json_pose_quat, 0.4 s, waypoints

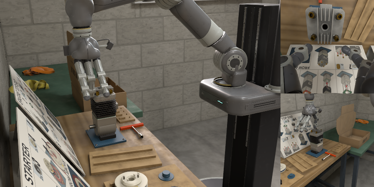R 698 60 1048, -1 2 -100, 0 100 2, 74, tips 0 -49 176, 30 125 157, 0 48 178, -30 124 157. Base. Camera 898 1036 1364, -35 -88 -33, -92 38 -2
{"arm": {"position": [0.698, 0.060, 1.048], "rotation": [0.005, 0.001, -1.000, -0.009], "gripper": 0.074, "thumb": [0.000, -0.049, 0.176], "index": [0.030, 0.125, 0.157], "middle": [0.000, 0.048, 0.178], "ring": [-0.030, 0.124, 0.157]}, "base": [0.000, 0.000, 0.000]}

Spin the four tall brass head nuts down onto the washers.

{"arm": {"position": [0.639, 0.069, 1.050], "rotation": [0.000, 0.001, -1.000, -0.008], "thumb": [0.000, -0.050, 0.175]}, "base": [0.000, 0.000, -0.001]}
